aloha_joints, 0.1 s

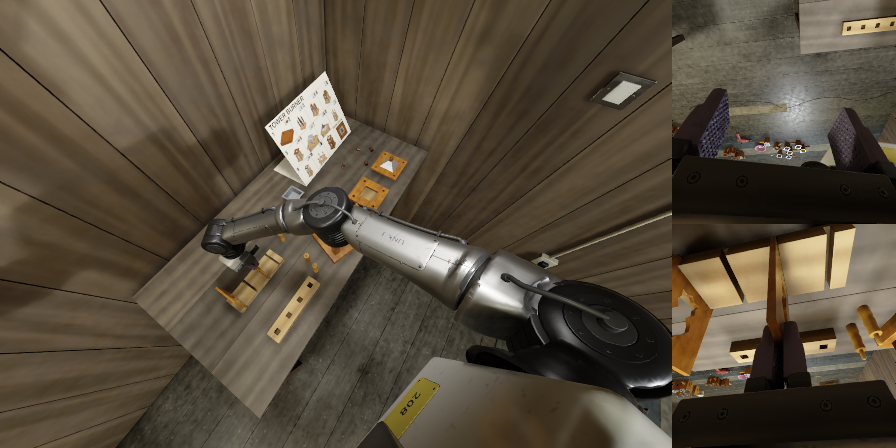R joints 69 -3 -103 46 90 -77 34, 553 28 936, -21 -6 -98, 29 -96 0, 5. L joints 160 68 -127 114 124 -108 44, 352 380 1466, 0 0 -100, 0 -100 0, 94. Torso joints 516. Base. Head -40 63. Camera 208 -41 1646, 35 -29 -89, -65 -76 0
[2.795, 1.184, -2.210, 1.994, 2.159, -1.883, 0.761, 1.00, 1.204, -0.061, -1.800, 0.796, 1.568, -1.350, 0.594, 0.05, 0.516, 0.000, 0.000, 0.000, -0.701, 1.098]

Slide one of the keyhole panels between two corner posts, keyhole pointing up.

[2.795, 1.183, -2.210, 1.994, 2.159, -1.882, 0.762, 1.00, 1.256, -0.010, -1.774, 0.916, 1.574, -1.396, 0.653, 0.00, 0.517, 0.000, 0.000, 0.000, -0.700, 1.098]
